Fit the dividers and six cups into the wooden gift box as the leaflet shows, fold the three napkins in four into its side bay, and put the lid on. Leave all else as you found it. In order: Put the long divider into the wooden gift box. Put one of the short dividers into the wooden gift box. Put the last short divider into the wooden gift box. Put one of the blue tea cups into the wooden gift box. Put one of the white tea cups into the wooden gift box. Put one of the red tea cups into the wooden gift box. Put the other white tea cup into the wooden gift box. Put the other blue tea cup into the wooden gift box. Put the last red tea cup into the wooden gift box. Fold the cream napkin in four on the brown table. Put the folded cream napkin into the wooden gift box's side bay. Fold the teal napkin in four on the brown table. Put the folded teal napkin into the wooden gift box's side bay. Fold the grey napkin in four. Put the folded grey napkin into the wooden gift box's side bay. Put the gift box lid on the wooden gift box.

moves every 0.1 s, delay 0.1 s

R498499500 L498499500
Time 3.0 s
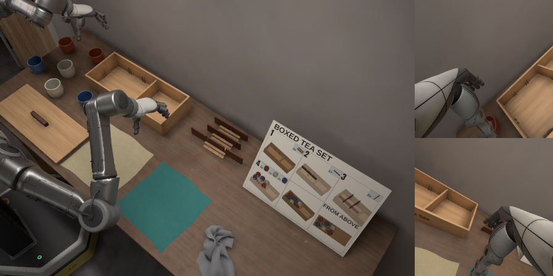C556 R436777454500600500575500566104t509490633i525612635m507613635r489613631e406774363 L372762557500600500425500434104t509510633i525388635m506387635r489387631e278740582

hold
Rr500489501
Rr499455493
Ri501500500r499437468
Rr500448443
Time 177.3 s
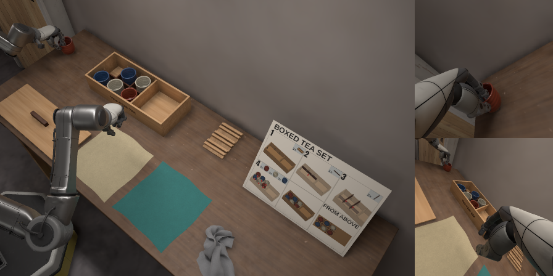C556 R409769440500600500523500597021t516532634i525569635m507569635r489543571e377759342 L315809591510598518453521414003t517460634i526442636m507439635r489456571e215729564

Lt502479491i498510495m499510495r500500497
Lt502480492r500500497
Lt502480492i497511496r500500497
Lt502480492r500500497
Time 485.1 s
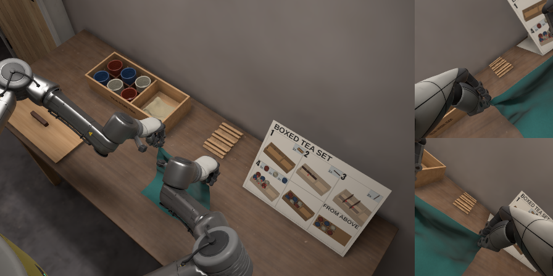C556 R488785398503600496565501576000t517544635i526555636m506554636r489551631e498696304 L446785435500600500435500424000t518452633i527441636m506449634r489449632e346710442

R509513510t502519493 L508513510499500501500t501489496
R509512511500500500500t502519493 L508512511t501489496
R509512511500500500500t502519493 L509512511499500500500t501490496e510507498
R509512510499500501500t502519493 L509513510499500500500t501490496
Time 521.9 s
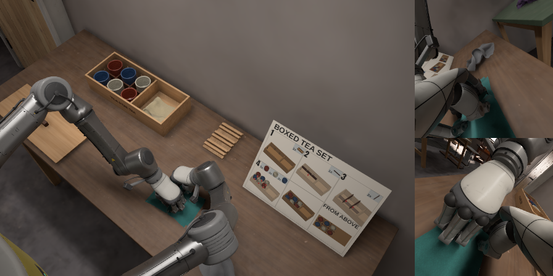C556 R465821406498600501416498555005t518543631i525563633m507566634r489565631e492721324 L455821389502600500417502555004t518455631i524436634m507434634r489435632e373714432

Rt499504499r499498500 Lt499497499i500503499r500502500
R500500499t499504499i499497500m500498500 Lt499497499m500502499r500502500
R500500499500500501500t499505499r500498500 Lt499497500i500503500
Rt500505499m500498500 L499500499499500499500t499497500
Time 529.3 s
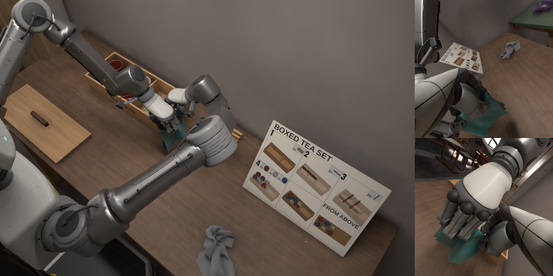C556 R461782464496600503414495550001t518545632i524561634m506562634r488558631e492695376 L451782447504600498414505551000t518455632i524438635m506439635r489442631e362679477

Rt500508497 Lt500492497
Rt500508497 Lt500492497
Rt500508497 Lt500492497
Rt500508497 Lt500492497
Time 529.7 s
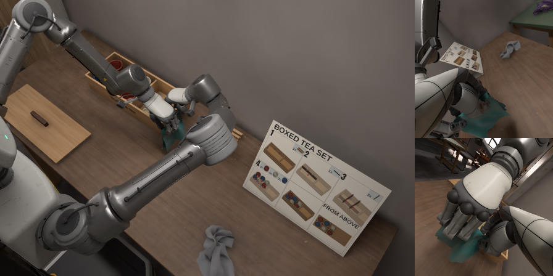C556 R461782465496600503414495550001t518545632i524561634m506562634r488558631e492695376 L451782447504600498414505551000t518455632i524438635m506439635r489442631e361679477

Rt500508497 Lt500492497
Rt500508497 Lt500492497
Rt500508497 Lt500492497
Rt500508497 Lt500492497
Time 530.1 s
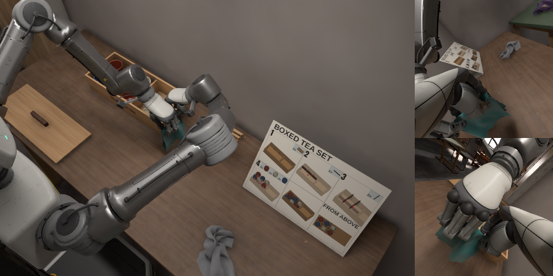C556 R461782465496600503414495550001t518545632i524561634m506562634r488558631e492695376 L451782447504600498414505551000t518455632i524438635m506439635r489442631e362679477

Rt500508497 Lt500492497
Rt500508497 Lt500492497
Rt500508497 Lt500492497
Rt500508497 Lt500492497
Rt500508497 Lt500492497
Rt500508497 Lt500492497
R500499500t500508497 L499499500t500492497
R501500502t500508497 L501500502t500492497
R503501504500501500500t500508497 L503501504500501500500t500492497
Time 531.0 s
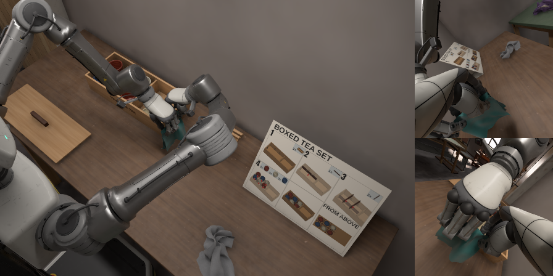C556 R461782465496600503414495550001t518545632i524561634m506562634r488558631e492696377 L452782447504600498414505551000t518455632i524438635m506439635r489442631e362679477

R506501506500502499500t500508497 L505501507500502500500t500492497
R508502507500502499500t500508497 L506501509500502500500t500492497
R509502509500503499500t500508497 L507502510501502501500t500492497
R509503509t500508497 L508503510501502501500t500492497
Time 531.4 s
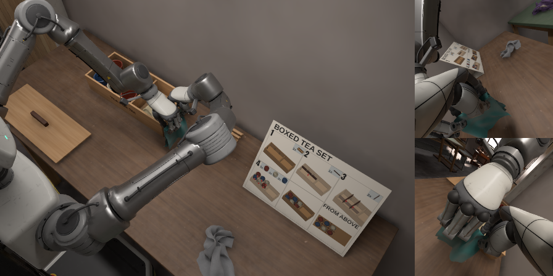C556 R464783468496600503415496552001t518545632i524561634m506562634r488558631e492697379 L454783451504600498415504553000t518455632i524438635m506439635r489442631e366679475

R509502509500502499500t500508497 L508502510501502500500t500492497
R509502509500503499500t500508497 L508502511500502500500t500492497
R509502510500503499500t500508497 L507502511500502500500t500492497
R509502510500503499500t500508497 L507503510501502500500t500492497
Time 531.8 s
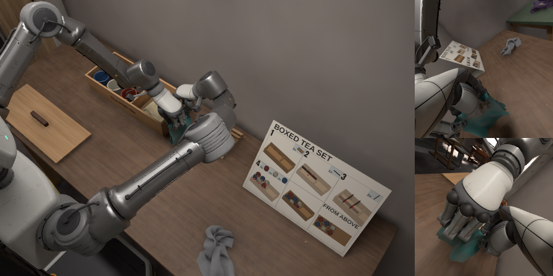C556 R469785472497600502417497556001t518545632i524561634m506562634r488558631e491700382 L458785456503600498417503556000t518455632i524438635m506439635r489442631e370680473

R509503509500503499500t500508497 L508503511501502500500t500492497
R509503509500502499500t500508497 L508502511500503501500t500492497
R509502509500502499500t500508497 L507502510t500492497
R507502509500503499500t500508497 L506503510501502500500t500492497e509512500
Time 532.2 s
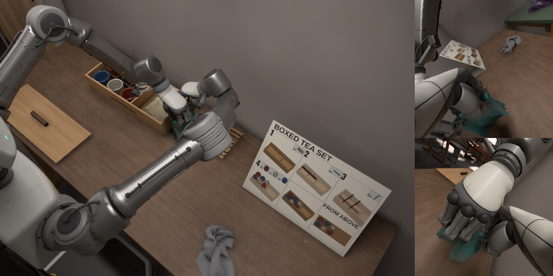C556 R474786477498600502419497559001t518545632i524561634m506562634r488558631e489703385 L462786461502600498419502559000t518455632i524438635m506439635r489442631e375682471

R505503508t500508497 L504503510501502500500t500492497e507515503
R502504508500502499500t500508497 L500504509t500492497e504514504
R497506508t500508497 L497506509500501500500t500492497e500513506
R493506507t500508497 L493507508t500492497e497514509
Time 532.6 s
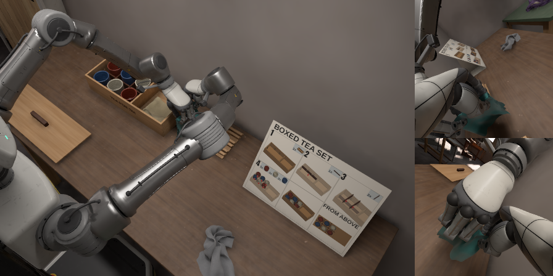C556 R476788481499600501421498562001t518545632i524561634m506562634r488558631e487706388 L464788465501600499421502561000t518455632i524438635m506439635r489442631e375687473

R491507507500500500500t500508497 L491507507t500492497e493515512
R489506507t500508497 L489506507t500492497e491514512
R489504507t500508497 L488505507t500492497e491511510
R488503507t500508497 L488503507t500492497e492508508
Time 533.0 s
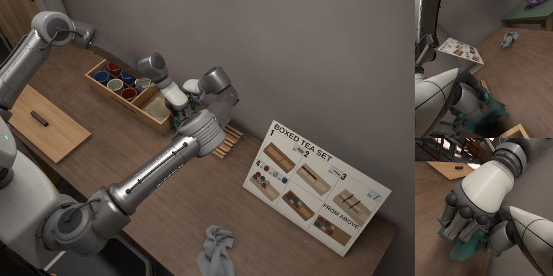C556 R472792485499600501421498562001t518545632i524561634m506562634r488558631e485709392 L459792469501600499421502561000t518455632i524438635m506439635r489442631e371690477

R488502507t500508497 L488501508t500492497e493506507
R488501507t500508497 L488500508t500492497e492505507
R487500508t500508497 L488500508t500492497e490507508
R487500508t500508497 L487500509t500492497e490508508
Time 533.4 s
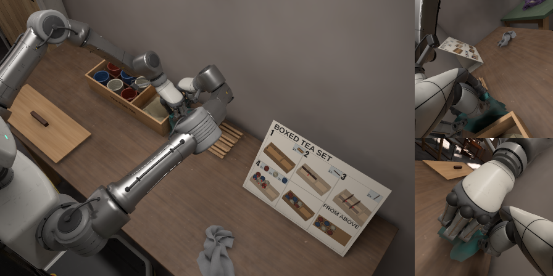C556 R467793488499600501421498562001t518545632i524561634m506562634r488558631e482710395 L455793472502600499421502561000t518455632i524438635m506439635r489442631e366692481

R487500508t500508497 L487500508t500492497
R488500508t500508497 L488500508t500492497
R488500507t500508497 L488500508t500492497
R488501507t500508497 L488501508t500492497e491508507
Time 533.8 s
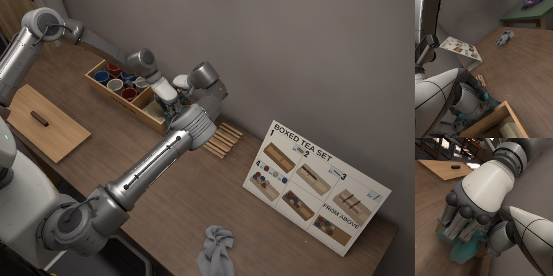C556 R462793493499600501421498562001t518545632i524561634m506562634r488558631e479711399 L449793477502600499421502561000t518455632i524438635m506439635r489442631e361692483

R488501507t500508497 L488502507t500492497e490510508
R488502507t500508497 L488503507t500492497e491510507
R489504507t500508497 L489503507t500492497e493508505
R489505506t500508497 L489505507t500492497e495507504
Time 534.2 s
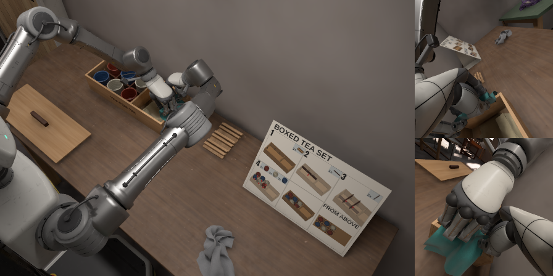C556 R457795496499600501421499562001t518545632i524561634m506562634r488558631e475713402 L445795481502600499421502561000t518455632i524438635m506439635r489442631e356695487

R490506506t500508497 L489506506t500492497
R490507505t500508497 L490507506t500492497
R490508505t500508497 L491508506t500492497e494514506
R491507506t500508497 L490508506t500492497e492516507
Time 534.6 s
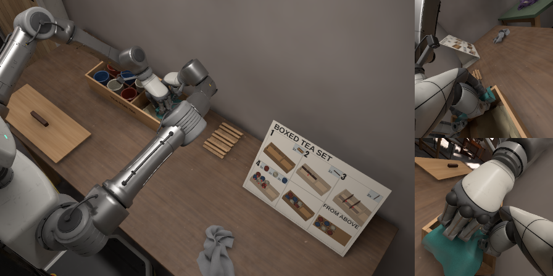C556 R453798499499600501421498562001t518545632i524561634m506562635r488558631e472717405 L441798483501600499421502561000t518455632i524438635m506439635r489442631e352698489

R490508506t500508497 L490508506t500492497
R490507506t500508497 L490507506t500492497
R490508505t500508497 L490508506t500492497
R491507505t500508497 L491508506t500492497
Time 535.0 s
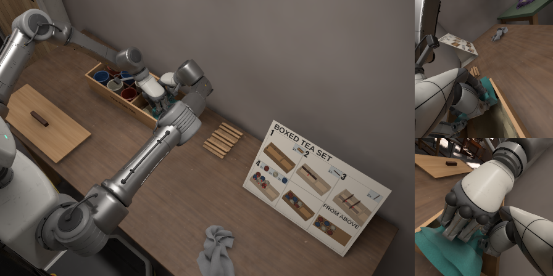C556 R448802503499600501421499562001t518545632i524561634m506562635r488558631e468721408 L436802487502600499421502561000t518455632i524438635m506439635r489442631e348701491

R490507505t500508497 L491508506t500492497
R490508505t500508497 L490508505t500492497
R490508505t500508497 L490508505t500492497
R491508505t500508497e487524506 L491508506t500492497
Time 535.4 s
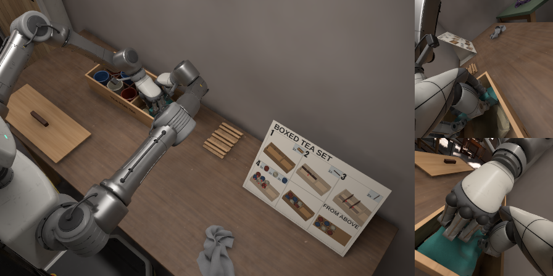C556 R445806506499600501421499562001t518545632i524561634m506562635r488558631e463727411 L433805490502600499421502561000t518455632i524438635m506439635r489442631e346704492

R491508505t500508497e486525506 L491508506t500492497
R492508504t500508497 L491507505t500492497
R492506504t500508497 L492507505t500492497
R492506503t500508497 L493506504t500492497
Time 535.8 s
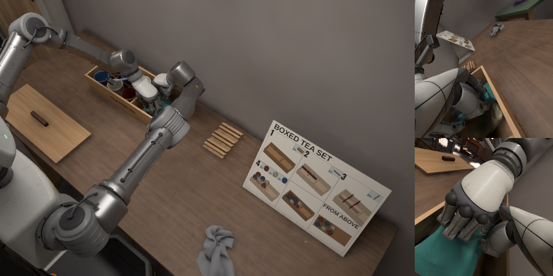C556 R441810509499600501421498562001t518545632i524561634m506562635r488558631e458734413 L428810493502600499421502561000t518455632i524438635m506439635r489442631e343707493

R494504501t500508497 L494504503t500492497
R496502499t500508497 L497502501t500492497
Rt500508497e494516501 Lt500492497
Rt500508497 Lt500492497
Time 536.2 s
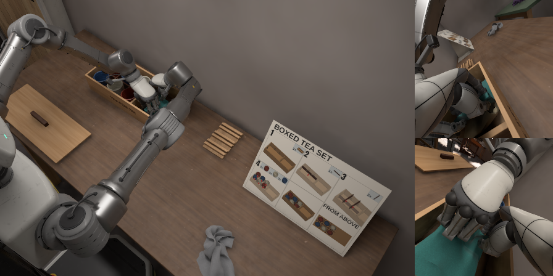C556 R439811510499600501421499561001t518545632i524561634m506562635r488558631e456737414 L427811495502600499421502561000t518455632i524438635m506439635r489442631e342708494

Rt500508497 Lt500492497
Rt500508497 Lt500492497
Rt500508497 L499499499t500492497
Rt500508497 Lt500492497
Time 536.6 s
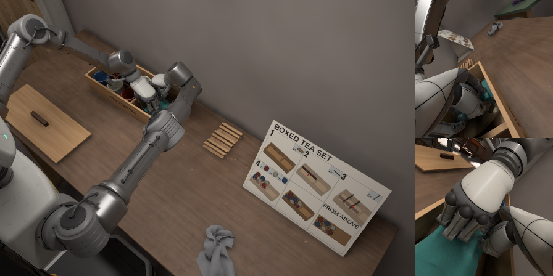C556 R439811510499600501421498562001t518545632i524561634m506562635r488558631e456738414 L427811495501600499421502561000t518455632i524438635m506439635r489442631e342708494

Rt500508497 Lt500492497
Rt500508497 Lt500492497
Rt500508497 Lt500492497
Rt500508497 Lt500492497
Rt500508497 Lt500492497r500501500
Rt500505498i500496499m500498499r500501500 Lt500495498i500505498m500501499r500499500
Rt499497500i500501500m500501500r500505500 Lt499503500i500500499m500498500r500495500
Rt498491502i500505501m500504501r500508500 Lt498509502i500496501m500495501r500492500
Rt498490502i500506501m500505501r500507500 Lt498510502i500495501m500495501r500493500
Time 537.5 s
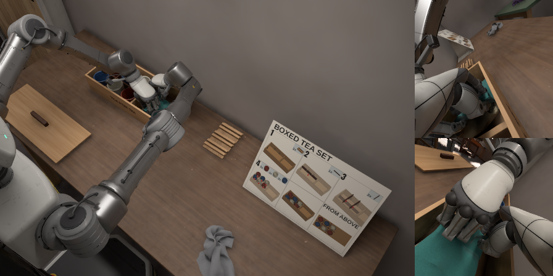C556 R439811510499600501421498562006t517541633i524563635m506563635r488563631e456738414 L427811495501600499421502561005t517458633i525438635m506437635r489437631e342708494

hold
Rr500502500
Rt500499500
Rt500499500i500501500m500501500r500501500
Rt500497500i500503500m500503500r500503500 Lt499503500i500497500m500497500r500497500
hold
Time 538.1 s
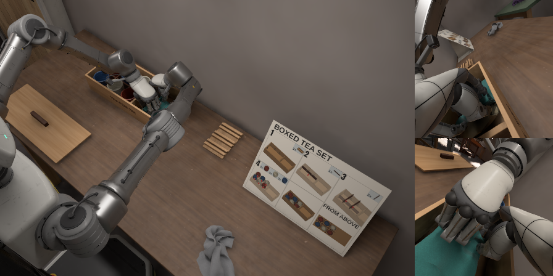C556 R439811510499600501421498562017t516534634i525567635m506568635r488568631e456738414 L427811495501600499421502561016t516465634i525434636m506433636r489433631e342708494

hold
Rr500501500 Lt500500499m501500500
R500498497t500497500i500503500m500503500r500503500 Lt500503500i500497500m500497500r500497500
Rt500499500i500501500m500501500r500501500 L500498498t500501500i500499500m500499500r500499500
